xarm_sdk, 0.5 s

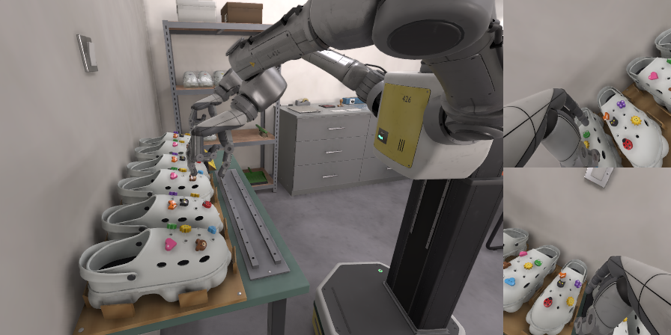R 746 -194 192, 12 20 -97, 96 21 16, 28, tips 13 20 134, 16 81 136, 7 47 81, -11 44 71. L 670 206 203, 13 21 -97, -95 -24 -18, 28, tips 14 -20 134, 16 -81 136, 7 -47 81, -11 -43 71. Camera 586 732 430, -3 -92 -39, -100 3 -1
right.set_servo_cartesian([746.2, -193.9, 192.5, 170.4, -9.7, 103.9])
right.set_gripper_position(231)
right.move_thumb(13.5, 19.7, 134.3)
right.move_index(16.3, 81.2, 135.7)
right.move_middle(6.9, 47.1, 80.5)
right.move_ring(-10.7, 43.9, 70.7)
left.set_servo_cartesian([670.1, 206.3, 203.4, -169.6, 9.7, -73.8])
left.set_gripper_position(228)
left.move_thumb(13.6, -20.1, 133.9)
left.move_index(16.1, -81.3, 135.9)
left.move_middle(7.1, -46.8, 80.5)
left.move_ring(-10.7, -43.4, 71.1)

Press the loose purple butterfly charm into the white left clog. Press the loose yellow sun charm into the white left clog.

right.set_servo_cartesian([700.1, -200.1, 212.9, 179.2, -0.8, 103.1])
right.set_gripper_position(229)
right.move_thumb(13.1, 20.1, 134.3)
right.move_index(16.1, 81.6, 135.7)
right.move_middle(6.9, 47.1, 80.6)
right.move_ring(-10.7, 44.2, 70.4)
left.set_servo_cartesian([595.0, 252.8, 213.6, -179.5, 0.7, -76.5])
left.set_gripper_position(226)
left.move_thumb(13.5, -20.4, 133.9)
left.move_middle(7.1, -46.8, 80.6)
left.move_ring(-10.7, -43.8, 70.7)
